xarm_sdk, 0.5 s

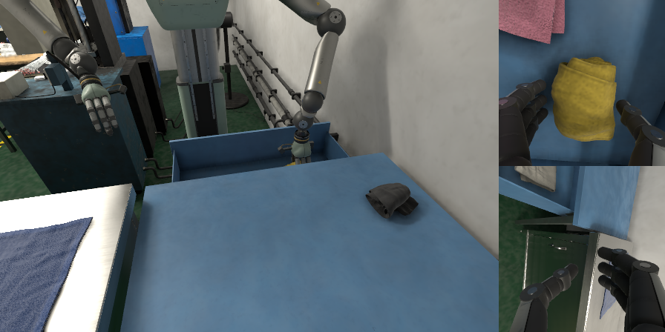R 423 -303 983, 72 26 -64, 61 21 77, 27, tips 0 -14 145, 23 31 147, 0 31 147, -23 31 147. L 395 362 680, 2 0 -100, -100 1 -2, 99, tips 0 59 145, 23 -57 147, 0 -58 146, -23 -58 147. Base. Camera 1197 2 1378, -77 14 -62, 19 98 -2
right.set_servo_cartesian([422.9, -303.0, 982.8, 130.0, -0.3, 109.3])
right.set_gripper_position(184)
right.move_thumb(0.0, -14.4, 144.6)
right.move_index(23.0, 30.8, 147.1)
right.move_middle(0.0, 30.5, 146.6)
right.move_ring(-23.0, 30.9, 146.9)
left.set_servo_cartesian([395.2, 361.9, 679.7, -178.6, 0.2, -90.5])
left.set_gripper_position(668)
left.move_thumb(0.0, 58.9, 145.1)
left.move_index(23.0, -57.4, 146.5)
left.move_middle(0.0, -57.8, 146.4)
left.move_ring(-23.0, -57.5, 146.9)
base.move(0.0, 0.0, 0.0)

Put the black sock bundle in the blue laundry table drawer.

right.set_servo_cartesian([422.7, -302.8, 982.9, 130.0, -0.3, 109.3])
right.set_gripper_position(185)
right.move_thumb(0.0, -14.9, 144.6)
right.move_index(23.0, 30.3, 146.9)
right.move_middle(0.0, 30.9, 146.7)
right.move_ring(-23.0, 30.4, 146.7)
left.set_servo_cartesian([396.5, 362.0, 716.7, -178.6, 0.2, -90.5])
left.set_gripper_position(677)
left.move_thumb(0.0, 59.8, 145.0)
left.move_index(23.0, -57.6, 146.4)
left.move_middle(0.0, -58.3, 146.3)
left.move_ring(-23.0, -57.9, 146.5)
base.move(0.0, -0.1, 0.0)
